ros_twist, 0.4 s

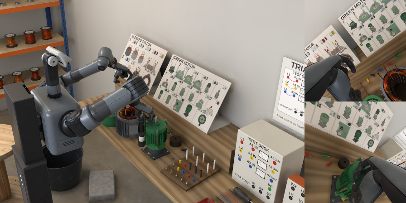R 515 -57 184, -1 -1 -100, 87 -49 0, 4, tips 17 31 108, 25 62 110, 6 43 73, -13 40 65. L 546 260 289, -1 0 -100, -99 -11 1, 28, tips 17 -16 108, 27 -78 109, 6 -44 75, -13 -40 66. Base. Camera -402 -1595 1292, 46 74 -48, 85 -53 0

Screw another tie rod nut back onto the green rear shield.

right_twist: {linear: {x: 0.005, y: 0.004, z: 0.001}, angular: {x: 0.00, y: 0.02, z: 1.88}}
right_gripper: {position: 0.004}
right_thumb: {thumb_x: 0.000, thumb_y: 0.000, thumb_z: 0.000}
right_index: {index_x: 0.001, index_y: -0.003, index_z: -0.002}
right_middle: {middle_x: 0.000, middle_y: 0.000, middle_z: 0.002}
right_ring: {ring_x: 0.000, ring_y: 0.000, ring_z: 0.000}
left_twist: {linear: {x: 0.000, y: 0.000, z: 0.000}, angular: {x: 0.00, y: 0.00, z: 0.00}}
left_gripper: {position: 0.029}
left_thumb: {thumb_x: 0.000, thumb_y: 0.000, thumb_z: 0.000}
left_index: {index_x: 0.000, index_y: 0.000, index_z: 0.000}
left_middle: {middle_x: 0.000, middle_y: 0.000, middle_z: 0.000}
left_ring: {ring_x: 0.000, ring_y: 0.000, ring_z: 0.000}
cmd_vel: {linear: {x: 0.000, y: 0.000}, angular: {z: 0.000}}
